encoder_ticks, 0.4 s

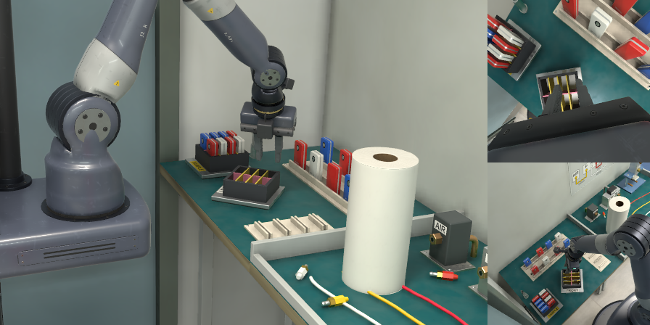R joints -4 32 104 28 35 107, 479 93 95, 18 28 -94, 82 -57 -1, 30. Torso joints 468. Base. Camera -234 -1405 677, 38 86 -34, 92 -39 3
1999,2411,3232,2368,2447,3270,30,468,0,0,2048

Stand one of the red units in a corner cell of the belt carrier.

1984,2571,2958,2451,2656,3000,30,468,0,0,2048
